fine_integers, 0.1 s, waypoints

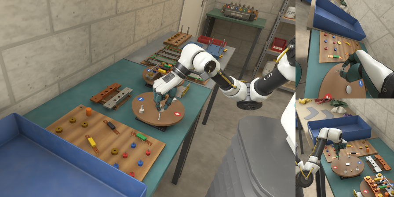R 381 -240 109, 0 0 -100, 82 57 0, 4, tips 15 33 124, 16 60 126, 7 45 63, -10 42 56, -22 42 51. Base. Camera 401 437 598, 5 -83 -56, -98 -14 12
38088,-23979,10924,-14590,-27792,-20,440,1522,3266,12421,1555,5950,12573,683,4463,6315,-1045,4186,5609,-2205,4178,5103,0,0,0

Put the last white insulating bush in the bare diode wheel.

38271,-23949,10909,-14848,-27684,31,0,1588,4184,12124,1735,5039,12256,679,4466,6309,-980,4113,5728,-2134,4091,5154,-71,-28,-1
